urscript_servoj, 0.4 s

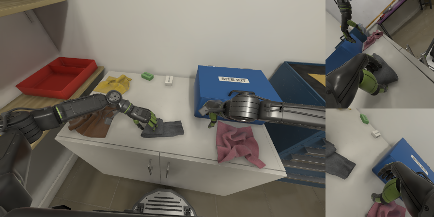R joints 93 58 -104 130 47 -68 76, 439 -183 125, 1 0 -100, 99 11 1, 54, tips 15 12 124, 21 81 125, 4 82 125, -13 82 122, -28 84 110. L joints 67 45 -88 88 126 -54 -79, 435 98 31, -4 -24 -97, 18 95 -24, 50, tips 15 -14 125, 21 -79 126, 4 -79 125, -12 -80 122, -28 -82 109. Torso joints 388. Base. Head 3 49. Camera 101 4 574, 66 3 -75, 5 -100 0
servoj([1.6206, 1.0084, -1.8091, 2.2632, 0.8187, -1.1855, 1.3341]) # right
rq_move(111) # right
set_thumb([0.015, 0.012, 0.124]) # right
set_index([0.021, 0.081, 0.125]) # right
set_middle([0.004, 0.082, 0.125]) # right
set_ring([-0.013, 0.082, 0.122]) # right
set_little([-0.028, 0.084, 0.110]) # right
servoj([1.1737, 0.7781, -1.5335, 1.5351, 2.1992, -0.9475, -1.3839]) # left
rq_move(122) # left
set_thumb([0.015, -0.014, 0.125]) # left
set_index([0.021, -0.079, 0.126]) # left
set_middle([0.004, -0.079, 0.125]) # left
set_ring([-0.012, -0.080, 0.122]) # left
set_little([-0.028, -0.082, 0.109]) # left
set_torso([0.388])
set_base([0.000, 0.000, 0.0000])
set_head([0.0493, 0.8502])

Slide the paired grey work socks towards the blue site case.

rq_move(110) # right
set_thumb([0.015, 0.013, 0.124]) # right
set_middle([0.004, 0.081, 0.125]) # right
servoj([1.1625, 0.7708, -1.5332, 1.5264, 2.1952, -0.9417, -1.3903]) # left
rq_move(137) # left
set_thumb([0.015, -0.020, 0.124]) # left
set_index([0.021, -0.076, 0.125]) # left
set_middle([0.004, -0.078, 0.125]) # left
set_ring([-0.012, -0.074, 0.122]) # left
set_little([-0.028, -0.076, 0.109]) # left
set_head([0.0479, 0.8497])
